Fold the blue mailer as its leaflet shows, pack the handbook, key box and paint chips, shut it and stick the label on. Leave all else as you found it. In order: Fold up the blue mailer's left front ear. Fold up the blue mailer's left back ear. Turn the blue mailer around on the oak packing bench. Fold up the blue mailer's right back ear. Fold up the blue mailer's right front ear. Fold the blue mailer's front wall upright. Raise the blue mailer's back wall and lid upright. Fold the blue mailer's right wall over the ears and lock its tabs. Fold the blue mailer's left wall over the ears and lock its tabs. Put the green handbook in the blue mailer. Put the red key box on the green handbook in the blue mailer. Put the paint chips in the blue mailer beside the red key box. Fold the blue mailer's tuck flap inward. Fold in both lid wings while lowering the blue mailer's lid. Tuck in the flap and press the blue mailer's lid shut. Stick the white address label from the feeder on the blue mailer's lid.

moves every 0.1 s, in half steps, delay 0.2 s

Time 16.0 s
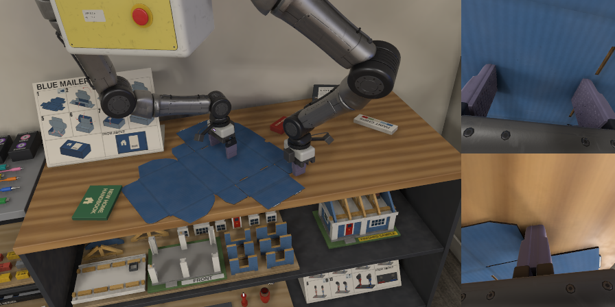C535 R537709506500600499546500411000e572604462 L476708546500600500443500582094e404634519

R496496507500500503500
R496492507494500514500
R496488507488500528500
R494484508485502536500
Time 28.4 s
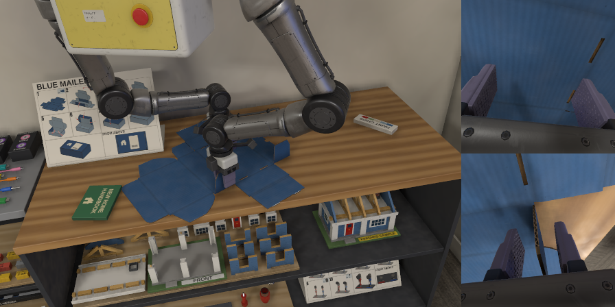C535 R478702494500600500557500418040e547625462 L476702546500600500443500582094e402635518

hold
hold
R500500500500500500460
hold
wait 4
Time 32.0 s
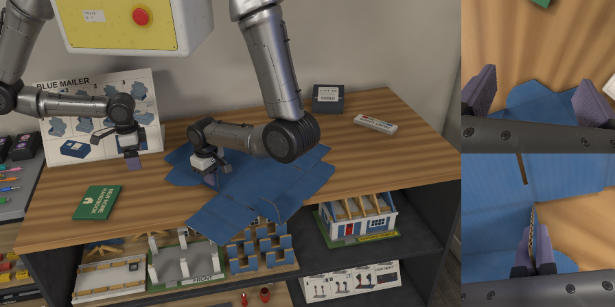C535 R467701495500600500430500428002e522629441 L410684507500600500485500599094e331616503

R465500582500532500500
R464500581500534500500
R459500579500534500500
R455498575501532499500
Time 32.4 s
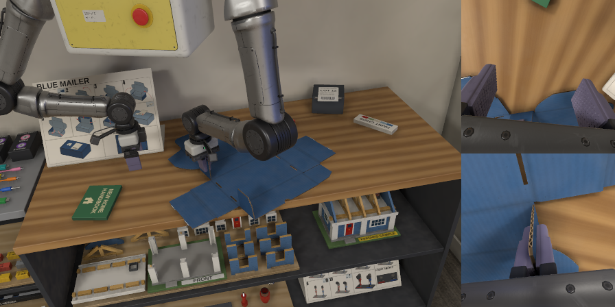C535 R460701515500600500414500450002e506635454 L410684507500600500485500599094e331616503

R451498571501532499500
R451500568501534501500
R454502562501534501500
R459502558500530500500
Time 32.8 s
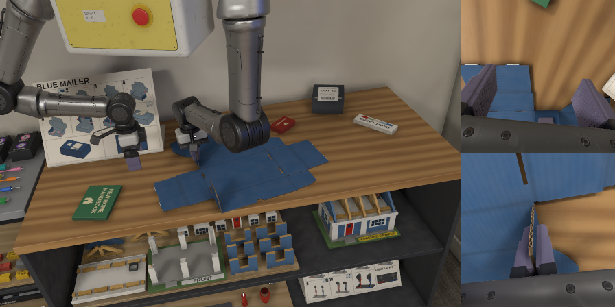C535 R452701529501600500405500470002e495636463 L410684507500600500485500599094e331616503

R465502547500524500500
R475500535500518500500e481494538
R485500517501510501500e498498524
hold
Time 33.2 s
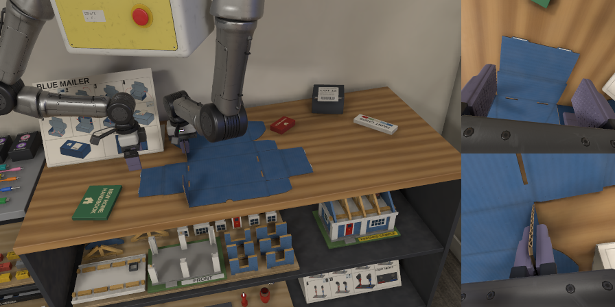C535 R443702542500600500400500492002e483635474 L410684507500600500485500599094e331616503

hold
R500500500500500500500
hold
R500500500500502500518 L500500500500500500494
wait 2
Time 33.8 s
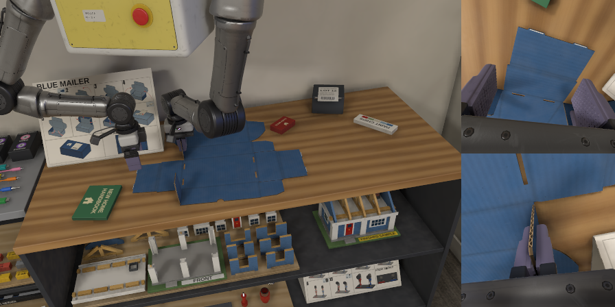C535 R441702544500600500400500496002e482634477 L410684507500600500485500599094e331616503

hold
hold
hold
R503480500
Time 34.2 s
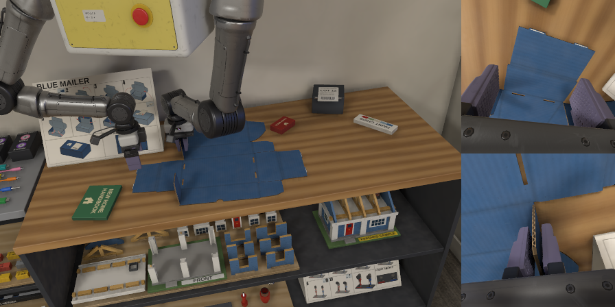C535 R441702544499600500400499497017e482634476 L410684507500600500485500599088e331616503

R506442500
R520422501
R542428501
R572450504499498499500 L518500508
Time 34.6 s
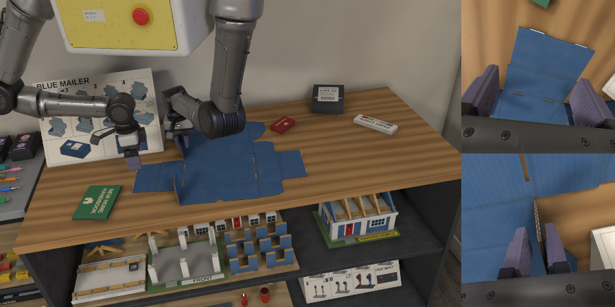C535 R441696544499600500400499497020e483634475 L410684507500600500485500599088e331616503

R599474506 L553500519500504500500
R617494505 L583502529500506500500
R624508504500496500500 L597502533500508500500
R620518505500494500500 L598500534500508500500
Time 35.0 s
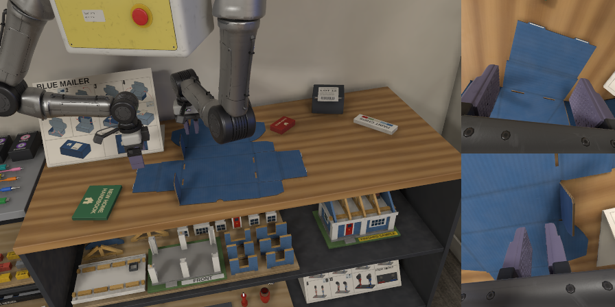C535 R454685544500600500400499496020e491636471 L414684509500600500486500599088e335619504

R619524506501492499500 L598500534500508500500
R617528505501492499500 L597504533500508500500
R616532503500492500500 L593512528500506500500
R616532503500492500500 L581528525500506500500
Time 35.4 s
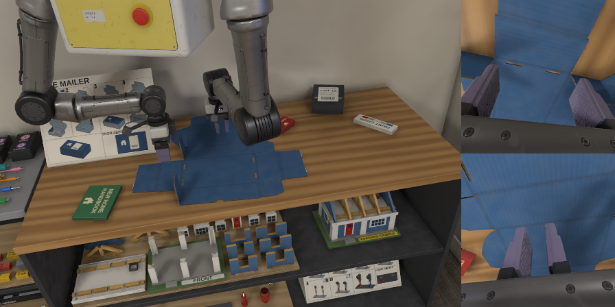C535 R484689546500600500400500491020e511636468 L437685517500600500492500600088e359631509

R617532505500492500500 L567548519
R613534503500494500500 L551564510
R605534503500496500500 L532570502
R588530503500496500500 L518562499
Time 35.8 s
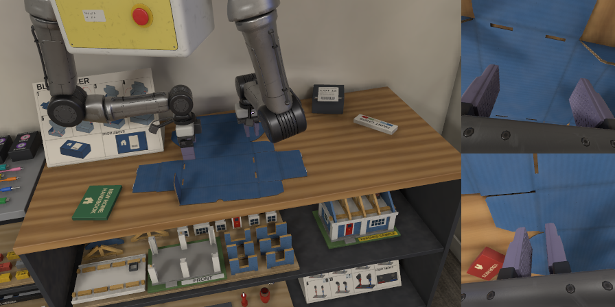C535 R508696547500600500401500486020e526633468 L454692522500600500496500600088e375635512

R562522502 L508550500
R537514501 L504540502
L499534501
L499526501
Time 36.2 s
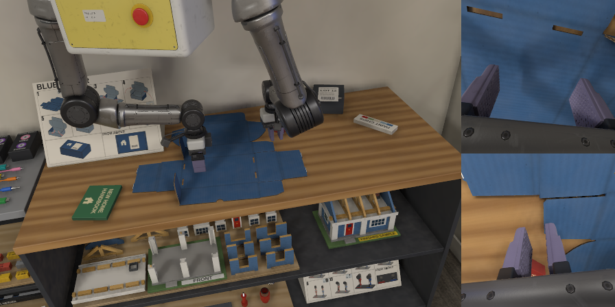C535 R524701547499600500401499483020e532631469 L457704522500600500496500600088e379636511

L500518500
L501512499
hold
hold
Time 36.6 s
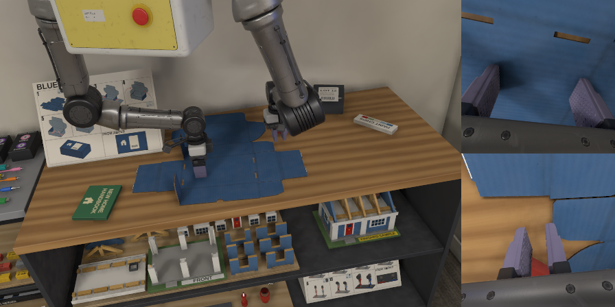C535 R526702547500600500401500483020e532631470 L457708522500600500496500600088e381636511

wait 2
R504498499
hold
R504498499
hold
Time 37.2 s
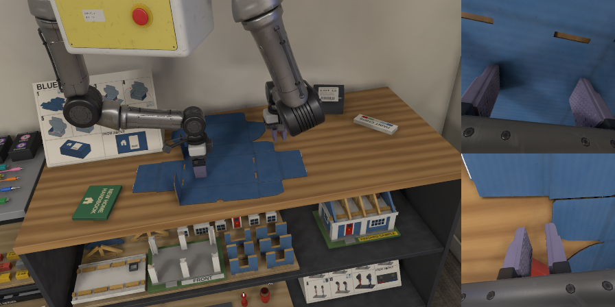C535 R526702547500600500401500484020e532631470 L457708522500600500496500600088e381636511

hold
R501498499500500500480
hold
hold
R503500500
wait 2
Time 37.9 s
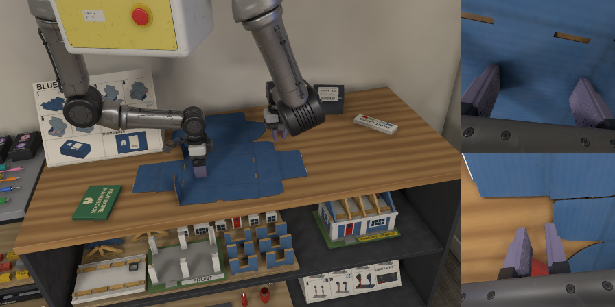C535 R526702547500600500401500484010e533631469 L457708522500600500496500600088e381636511

hold
hold
R501510499
R500530494499502499500
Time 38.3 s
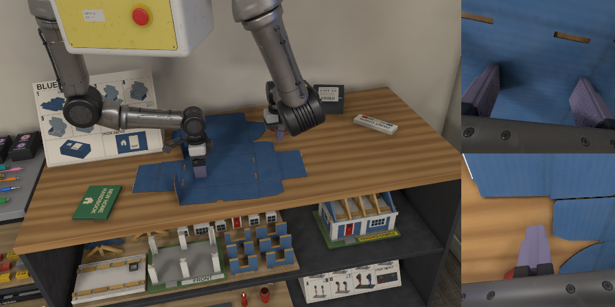C535 R526702547500600500401500484000e533631470 L457708522500600500496500600088e381636511

R499540493
R499532496
R496518498
R490508498
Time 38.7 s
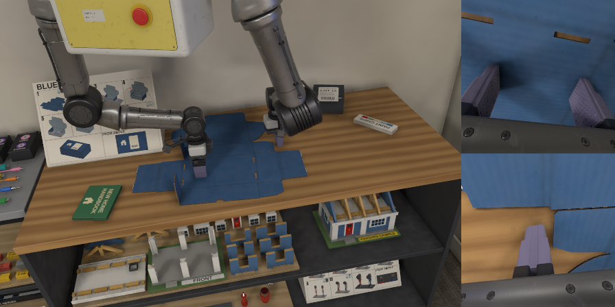C535 R525708546500600499401500484000e531632471 L457708522500600500496500600088e381636511

R487502498
R489500500
R492500500
R493496498501500501500
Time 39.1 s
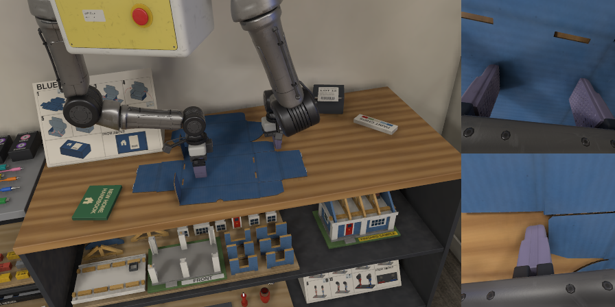C535 R524709546500600499401500484000e529632471 L457708522500600500496500600088e381636511

R493492498510500502500
R493490498524500505500
R492488500535500508500
R490486498539498507500
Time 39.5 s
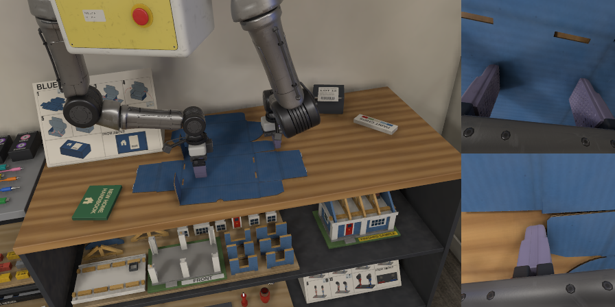C535 R523708547500600508401501485000e530632467 L457708522500600500495500600088e381636511

R489482497532506505500
R485480495515520505500 L500512497500502500500
R485480492500526503500
R489478494489522500500
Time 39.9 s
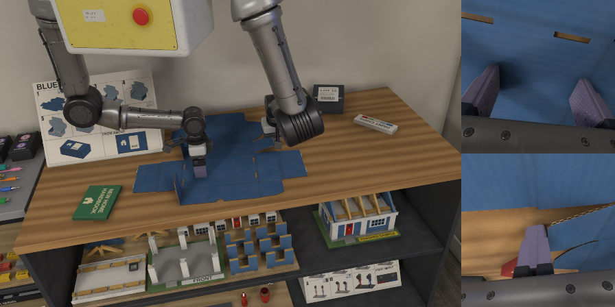C535 R522704547498596529400500492000e528632457 L457708522500600500495500600088e381636511

R486476494479514501500
R477472497472504502500
R466470499470496503500
R455468499473492506500
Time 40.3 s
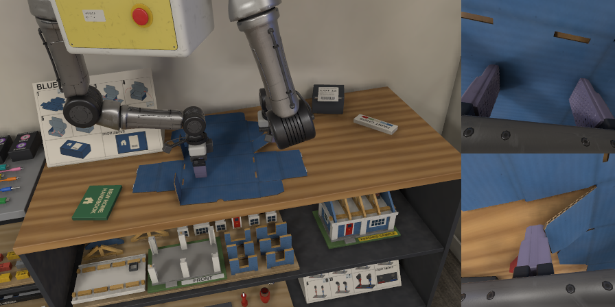C535 R519699546501599516400500503000e525633459 L457708522500600500495500600088e381636511

R443474498479492509500
R434484499485494514500
R431496499492496515500
R434510497498498516500
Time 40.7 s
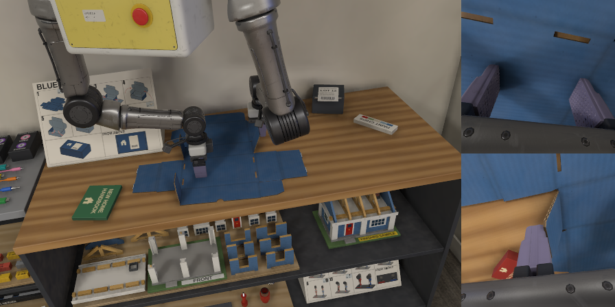C535 R508694546494600501400494498000e521634465 L457708522500600500495500600088e381636511

R441524495500500514500
R449536496500500511500
R459542497501500507500
R469546499500500503500
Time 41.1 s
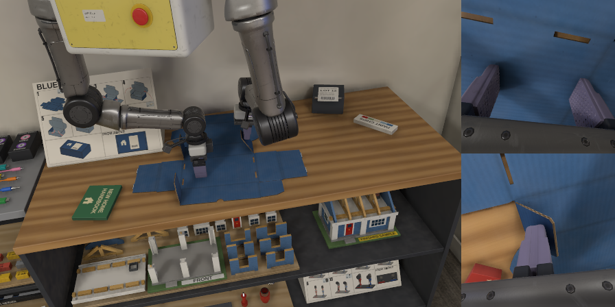C535 R496697545485599499401485497000e516635466 L457708522500600500495500600088e381636511

R482542498
R492532500
R497520497
R500510497
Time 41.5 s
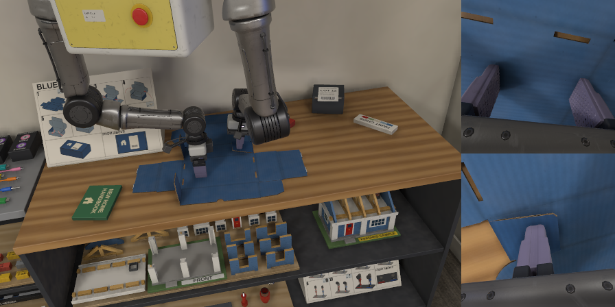C535 R490707545483599499402483497000e511636469 L457708522500600500495500600088e381636511

R507490499
R518460499500500494500
R544436500500500489500
R566436501501500480500
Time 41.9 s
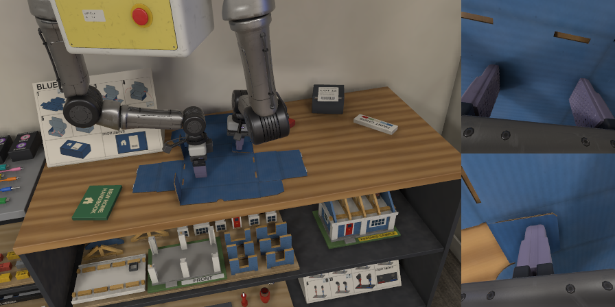C535 R490705545483599499401483497000e511636469 L457708522500600500495500600088e381636511

R577454488499500482500
R569480465499498490500
R560500441500496497500
R553508425500496497500
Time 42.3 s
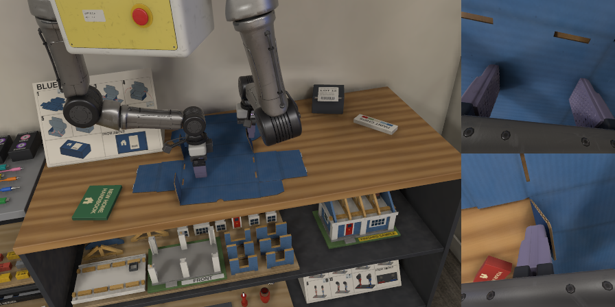C535 R505694542495600499400495496000e520634463 L457708522500600500495500600088e381636511

R549508415500494497500
R545510411500494497500
R545512411502494496500
R542514411500492497500
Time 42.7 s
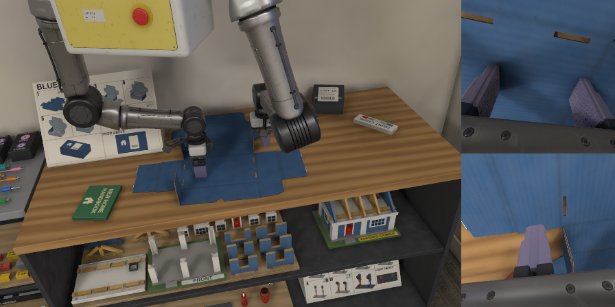C535 R514695528496600500400496493000e527631451 L457708522500600500495500600088e381636511

R541514409500492497500
R541512409500492497500
R535514412500494497500
R529516420500496497500
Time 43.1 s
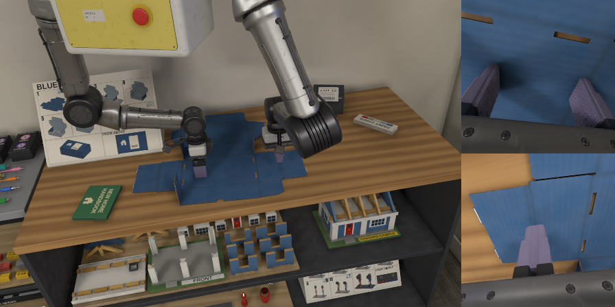C535 R523698509499600500401499488000e534624435 L457708522500600500495500600088e381636511

R517516434
R510512452
R504508472
hold
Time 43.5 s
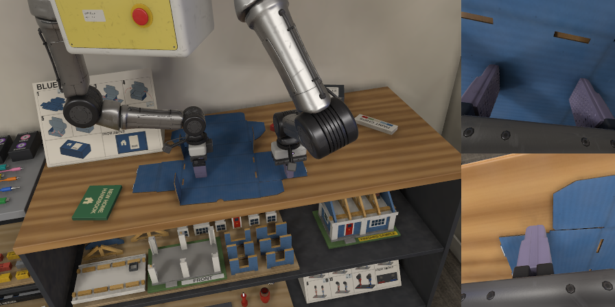C535 R528701493500600500401500485000e539614422 L457708522500600500495500600088e381636511

R501500499
hold
hold
R500520500500498500500
R499538501
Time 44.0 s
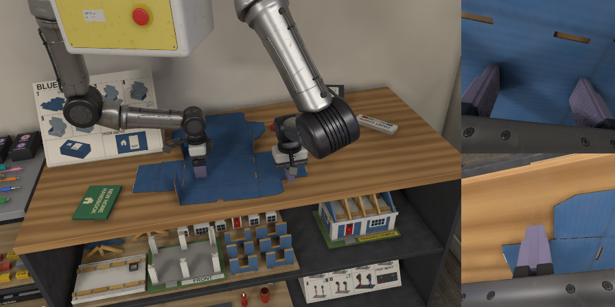C535 R528702491500600500401500485000e539614421 L457708522500600500495500600088e381636511

R496538501
R494526500
R493514498
R490504498
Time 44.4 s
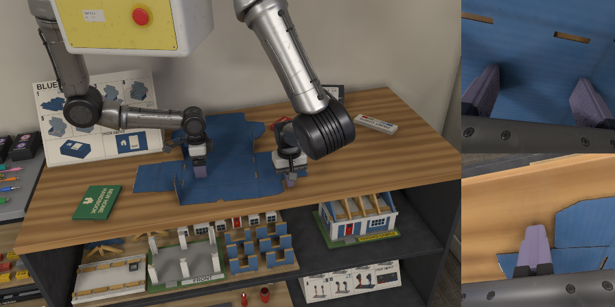C535 R527708491500600500401500484000e536617424 L457708522500600500495500600088e381636511

R487500498
R490500498
R493498498
R493494498503500500500
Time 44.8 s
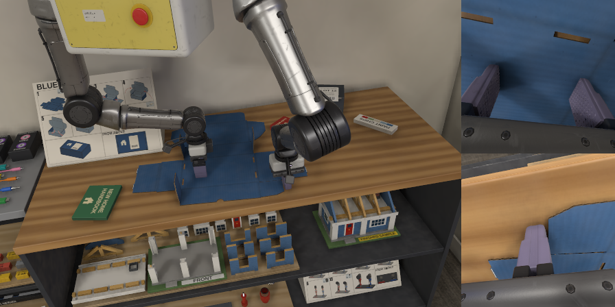C535 R525709491500600500401500484000e535617424 L457708522500600500495500600088e381636511

R493492498517500503500
R493490498531498507500
R492486500538498508500
R489482500537502507500
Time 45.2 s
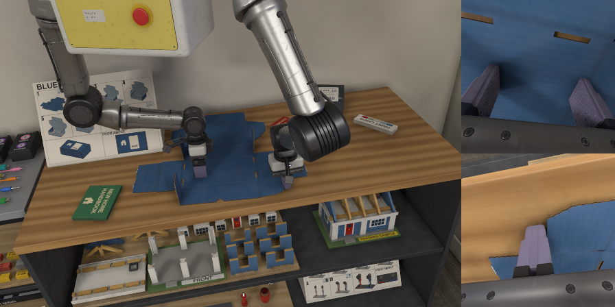C535 R525708491500600505401501485000e535616422 L457708522500600500495500600088e381636511

R484480498524514505500
R482478498508524503500
R486478497496526501500
R489476497486520500500
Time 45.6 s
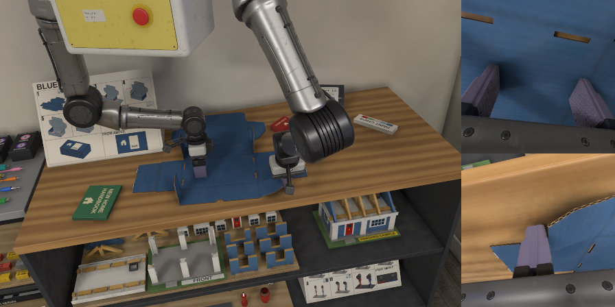C535 R524705491497596528401501488000e533611414 L457708522500600500496500600088e381636511

R484474498476510501500
R475470499470500503500
R460468502472494505500
R448470500476492509500
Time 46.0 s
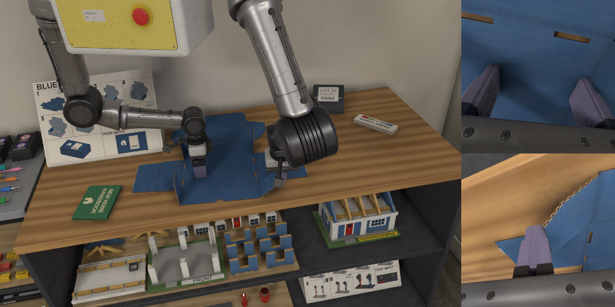C535 R522700491501598519400501502000e527612412 L457708522500600500496500600088e381636511

R436480500484492512500
R431490499491494514500
R432504498495496515500
R436516497498498516500
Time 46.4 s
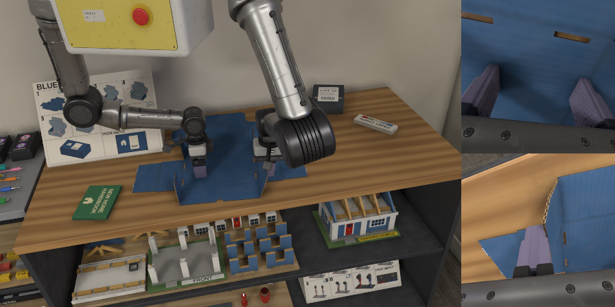C535 R512694491495600502400495497000e526615416 L457708522500600500496500600088e381636511

R444530496498500513500
R452540496498500510500
R463544499500500506500
R476544498
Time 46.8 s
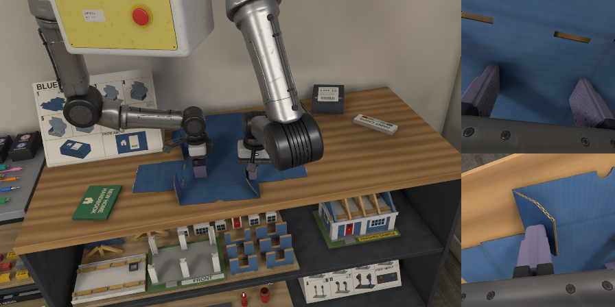C535 R498697490485599499401485496000e520618417 L457708522500600500496500600088e381636511

R487538498
R493528498
R499514499
R501502499
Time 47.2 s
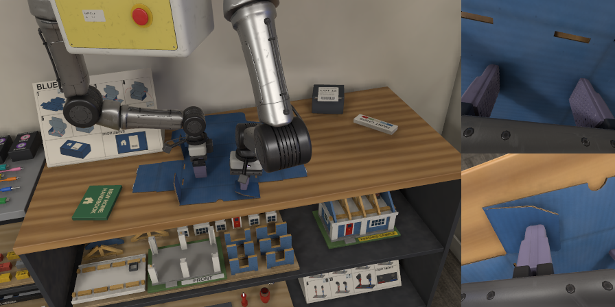C535 R492706490483598499402483496000e516621420 L457708522500600500496500600088e381636511

R513476499500500497500
R528444501500500492500
R557432502500500483500
R574442499501500480500
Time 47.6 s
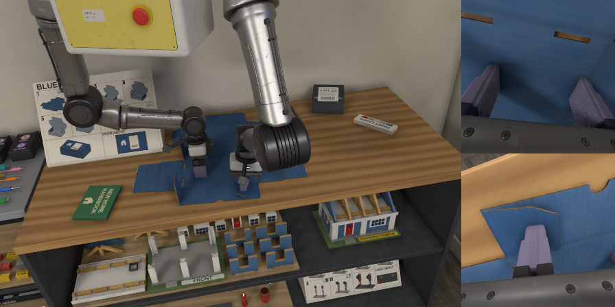C535 R492705490483599499401483496000e516621420 L457708522500600500496500600088e381636511

R572472492500500483500e526482484
R559498480499500487500
R543512467500500492500
R535512456500500494500
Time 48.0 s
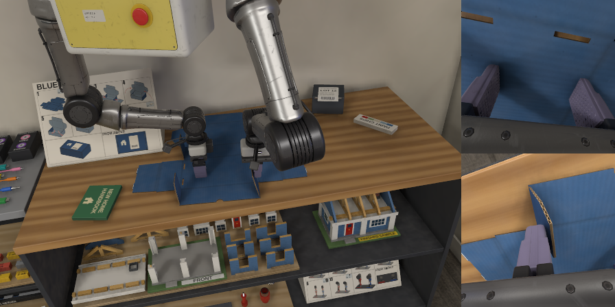C535 R505694490495600500400495496000e522617416 L457708522500600500496500600088e381636511

R521512444
R510512441
R497512450
R485510467
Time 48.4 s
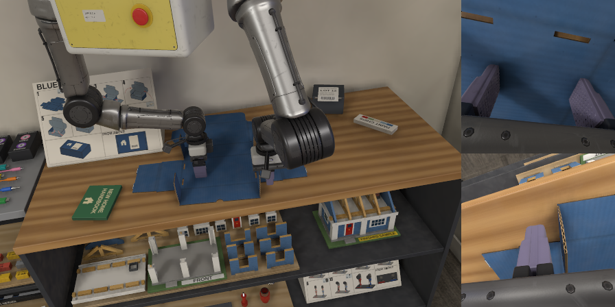C535 R512697481499600500400499496000e525611410 L457708522500600500496500600088e381636511

R476508487
R473506498
R476504504
R483504505
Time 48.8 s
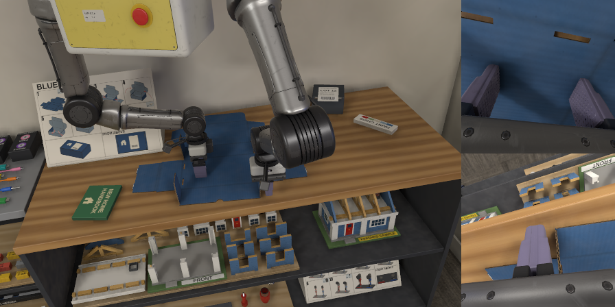C535 R510699474499600500400499496000e523608406 L457708522500600500496500600088e381636511

R493502504
hold
hold
R497500506501502499500 L500518500
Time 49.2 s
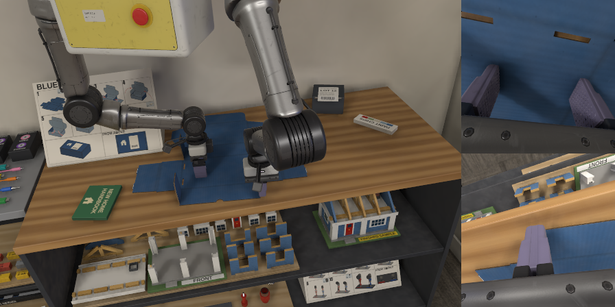C535 R506700475500600500400500496000e520610407 L457708522500600500496500600088e381636511

R495498513 L500524500
R497490517 L500526500
R502478520
R502470526
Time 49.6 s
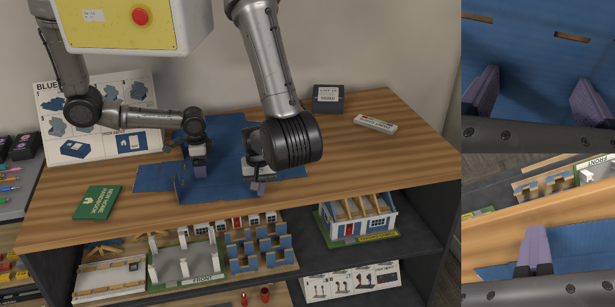C535 R505699476500600500400500497000e519610407 L457709522500600500496500600088e381636511

R503468535
R502468545
R501472554
R500478558
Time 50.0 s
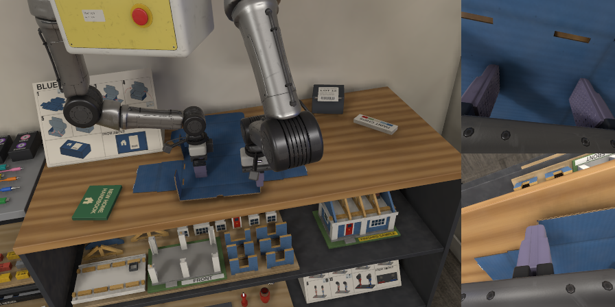C535 R505693481500600499400500497000e519611408 L458708522500600500495500600088e381636511

R501484559
R501494562
R502502561
R501510557
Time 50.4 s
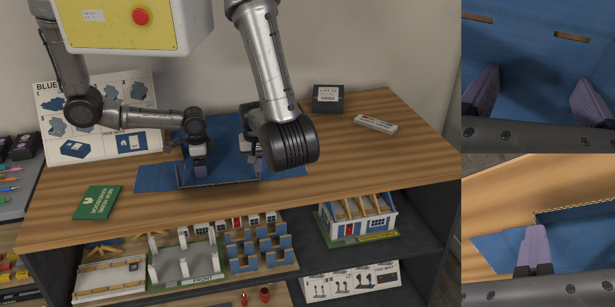C535 R504688492500600500400500497000e519616414 L458709522500600500495500600088e381636511

R502512545
R502496520
R503476494
R503468483
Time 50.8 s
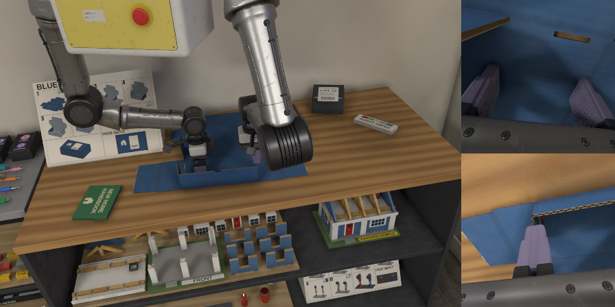C535 R504689502500600500400500497000e518623424 L458709522500600500495500600088e381636511

R503470483
R503482489
hold
hold
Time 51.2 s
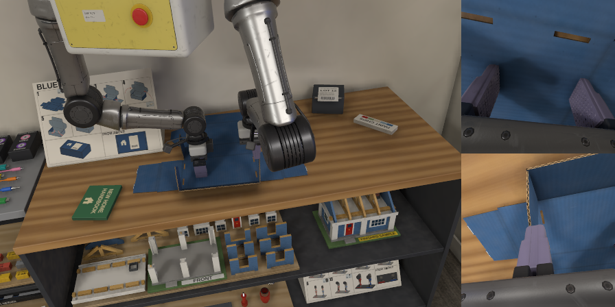C535 R504683499500600500400500497000e518621421 L458709522500600500495500600088e381636511

R492498491499478499540
R481498482499456499540
R477498478500444500540
R474498478500440500540
